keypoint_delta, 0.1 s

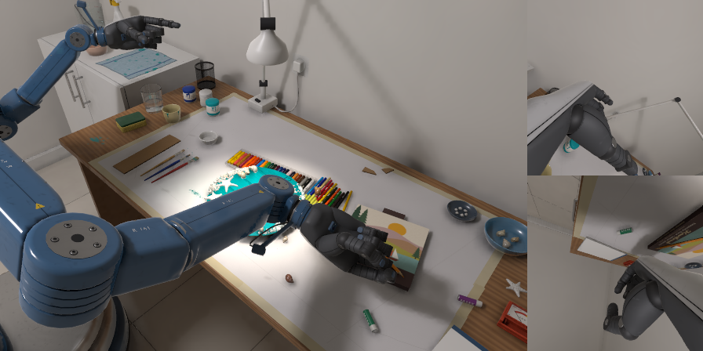R 232 592 450, 63 -39 -67, 58 82 7, 14, tips 25 42 154, 25 91 157, 9 62 105, -14 57 93, -30 55 84. L -344 468 1317, 88 0 -47, -47 -2 -88, 99, tips 21 16 175, 22 -148 176, 9 -62 105, -14 -57 94, -30 -55 84. Camera 1551, 0 64 77, 100 0 0

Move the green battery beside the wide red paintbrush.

R523497493472571450473567463t500500500i500500500m500500501r500500500l500500500 L500500500498499496502499503t500500500i501500500m500500500r500501500l500500500
